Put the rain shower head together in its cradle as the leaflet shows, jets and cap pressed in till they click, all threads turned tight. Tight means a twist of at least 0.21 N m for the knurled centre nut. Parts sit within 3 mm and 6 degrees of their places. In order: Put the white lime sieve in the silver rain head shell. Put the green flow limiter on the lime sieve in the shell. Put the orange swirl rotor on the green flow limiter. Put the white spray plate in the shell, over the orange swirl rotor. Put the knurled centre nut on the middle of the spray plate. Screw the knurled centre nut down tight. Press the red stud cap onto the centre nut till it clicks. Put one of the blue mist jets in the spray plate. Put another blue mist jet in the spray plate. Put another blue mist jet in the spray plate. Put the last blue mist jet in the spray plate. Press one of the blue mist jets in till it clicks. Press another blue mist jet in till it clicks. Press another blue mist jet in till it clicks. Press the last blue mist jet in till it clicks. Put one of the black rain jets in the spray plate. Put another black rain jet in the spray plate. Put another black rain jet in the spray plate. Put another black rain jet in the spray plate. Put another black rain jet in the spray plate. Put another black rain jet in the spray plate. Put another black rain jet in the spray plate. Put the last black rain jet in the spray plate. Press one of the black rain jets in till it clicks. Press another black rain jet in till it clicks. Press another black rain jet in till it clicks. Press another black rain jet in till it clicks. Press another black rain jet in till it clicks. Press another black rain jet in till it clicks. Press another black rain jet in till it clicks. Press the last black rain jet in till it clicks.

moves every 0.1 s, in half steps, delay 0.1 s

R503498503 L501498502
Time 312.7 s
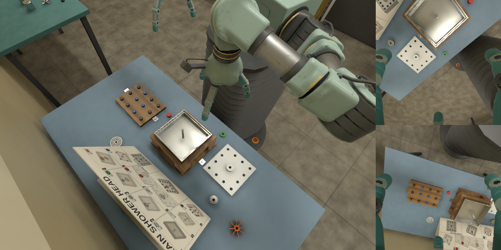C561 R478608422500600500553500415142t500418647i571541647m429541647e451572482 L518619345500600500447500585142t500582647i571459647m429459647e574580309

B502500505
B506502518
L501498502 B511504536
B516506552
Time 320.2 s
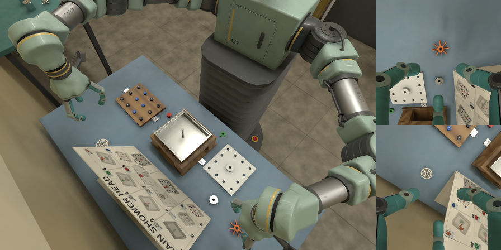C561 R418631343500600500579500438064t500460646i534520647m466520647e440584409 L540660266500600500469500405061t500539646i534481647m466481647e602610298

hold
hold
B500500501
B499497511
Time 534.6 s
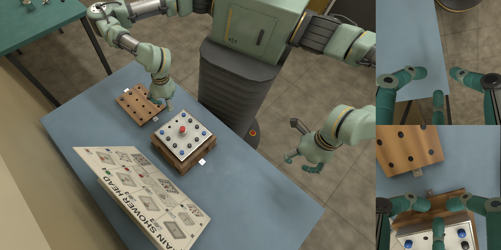C561 R472673374501600500600499497026t500479632i518510632m482511633e421614422 L586661312500600500544500590039t500527646i524486647m476486647e655592328

R362550598500470502500
R364556597500470502500
R366558595500472500500
R371562591500472502500
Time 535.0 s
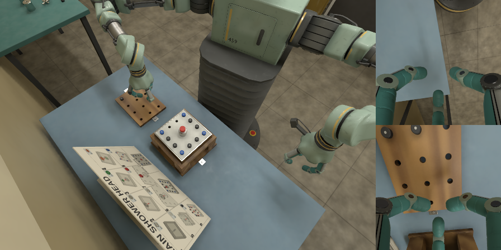C561 R449682389501600500599499514026t500479632i518510632m482511633e415615451 L586661312500600500544500590039t500527646i524486647m476486647e655592328

R385560580500476502500
R410558564500480502500
R440552543
R470548523
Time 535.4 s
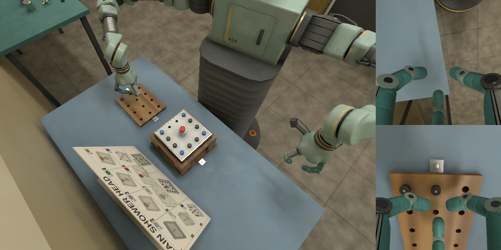C561 R428694404501600500596499529026t500479632i518510632m482511633e417616471 L586661312500600500544500590039t500527646i524486647m476486647e655592328

R490536509
R500520502499498502500e498498490
R502506500e498496492
hold
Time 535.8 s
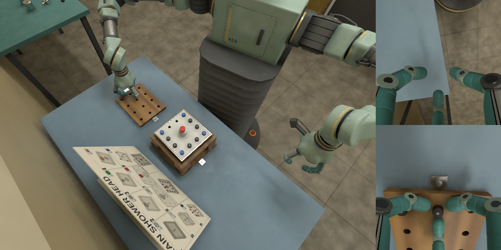C561 R425700406500600500595500531025t500479632i518510632m482511632e418618472 L586661312500600500544500590039t500527646i524486647m476486647e654592328

R502498501500500500500
hold
Rt500504500i497499500m503498500
Rt500505500i496498500m504498500
Rt500505500
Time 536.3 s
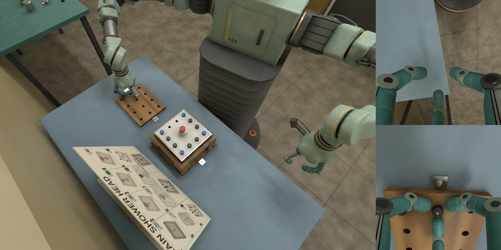C561 R425700406500600500595500531023t500481632i517510632m483510632e417617472 L586661312500600500544500590039t500527646i524486647m476486647e654592328

Rt500504500i496498500m504498500
Rt500504500i496498500m504498500
Ri496498500m504498500
Rt500498500i496498500m499500500
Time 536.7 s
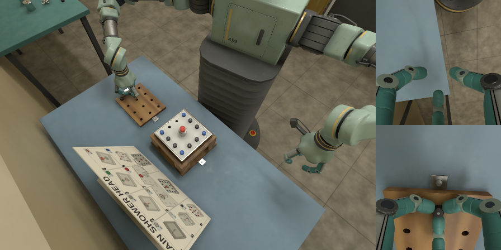C561 R425700406500600500595500531013t500486633i513507632m487508633e417617472 L586661312500600500544500590039t500527646i524486647m476486647e654592328

Rt500501499i498498498m503498498
Rt500504497i495497496m506496496
Rt500506496i494496495m508496494
Rt500504497i495498496m506497496
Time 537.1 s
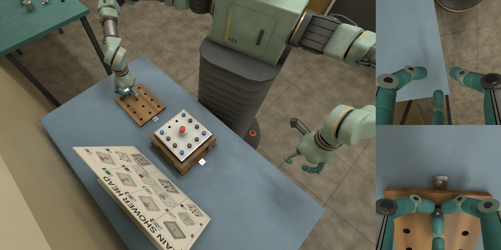C561 R425700406500600500595500531012t500486632i511506632m487507632e417617472 L586661312500600500544500590039t500527646i524486647m476486647e654592328

Rt500504498i496498497
R500496502
R500488502
R500478500
